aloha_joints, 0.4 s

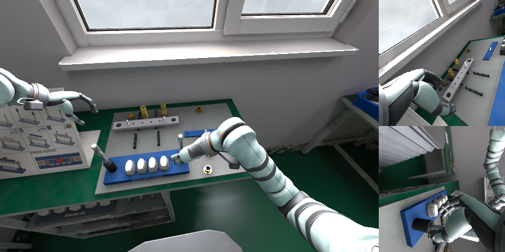R joints 29 24 -23 131 85 -104 -24, 397 -45 113, 51 14 -85, -26 97 1, 42, tips 12 12 105, 20 66 105, 6 66 106. L joints 61 79 -46 103 112 -63 33, 535 252 200, -10 -25 -96, -90 43 -2, 42, tips 13 -12 105, 20 -66 106, 5 -66 105. Torso joints 229. Base. Head -9 41. Camera 149 -12 550, 64 -12 -76, -16 -99 2
[1.069, 1.374, -0.795, 1.797, 1.957, -1.097, 0.569, 0.52, 0.013, -0.012, 0.105, 0.020, -0.066, 0.106, 0.005, -0.066, 0.105, 0.509, 0.421, -0.394, 2.283, 1.486, -1.808, -0.411, 0.52, 0.012, 0.012, 0.105, 0.020, 0.066, 0.105, 0.006, 0.066, 0.106, 0.229, 0.000, 0.000, 0.000, -0.161, 0.715]

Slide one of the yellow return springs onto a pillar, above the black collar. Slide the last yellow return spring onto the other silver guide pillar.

[1.306, 1.009, -0.900, 1.356, 1.826, -1.210, 0.612, 0.51, 0.013, -0.012, 0.105, 0.020, -0.066, 0.106, 0.005, -0.066, 0.105, 0.508, 0.422, -0.394, 2.285, 1.486, -1.808, -0.411, 0.52, 0.013, 0.012, 0.105, 0.020, 0.066, 0.105, 0.006, 0.066, 0.106, 0.229, 0.000, 0.000, 0.000, -0.161, 0.715]
